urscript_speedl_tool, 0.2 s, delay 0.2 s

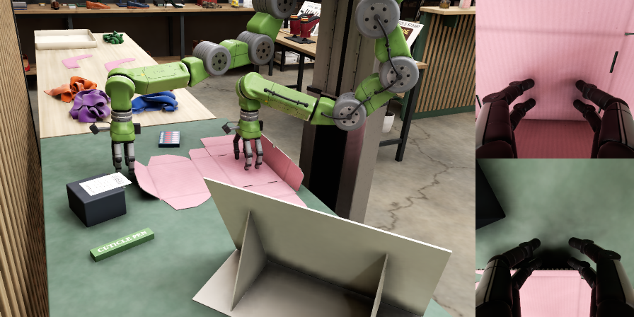R -327 595 1155, -4 100 -6, -36 4 93, 44, tips 18 -30 146, 18 30 146, -18 30 147, -18 -30 147. L 54 619 1275, 0 100 0, -39 0 92, 64, tips 18 40 147, 18 -40 147, -18 -40 147, -18 40 147. Base. Camera 637, 2 43 90, 100 -4 0

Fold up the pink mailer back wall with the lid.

speedl(in_tool([-0.120, -0.001, -0.064, -0.01, 0.07, 0.00]), a=5) # right
rq_move(167) # right
set_thumb([0.000, 0.000, 0.000]) # right
set_index([0.000, 0.000, 0.000]) # right
set_middle([0.000, 0.000, 0.000]) # right
set_ring([0.000, 0.000, 0.000]) # right
speedl(in_tool([-0.002, 0.000, -0.001, 0.00, 0.00, 0.00]), a=5) # left
rq_move(129) # left
set_thumb([0.000, 0.000, 0.000]) # left
set_index([0.000, 0.000, 0.000]) # left
set_middle([0.000, 0.000, 0.000]) # left
set_ring([0.000, 0.000, 0.000]) # left
set_base([-0.001, 0.001, 0.00])
